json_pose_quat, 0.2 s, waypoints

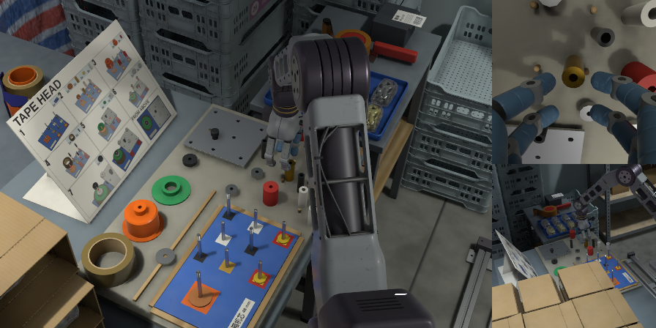R 649 -495 88, 1 -1 -100, -10 100 -1, 33, tips 18 -25 147, 18 24 146, -18 24 146, -18 -24 147. Base. Camera 232 489 1169, 32 -61 -72, -89 -46 0
{"arm": {"position": [0.649, -0.495, 0.088], "rotation": [0.003, -0.049, 0.999, -0.006], "gripper": 0.033, "thumb": [0.018, -0.025, 0.147], "index": [0.018, 0.024, 0.146], "middle": [-0.018, 0.024, 0.146], "ring": [-0.018, -0.024, 0.147]}, "base": [0.000, 0.000, 0.000]}

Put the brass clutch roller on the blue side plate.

{"arm": {"position": [0.649, -0.495, 0.071]}}
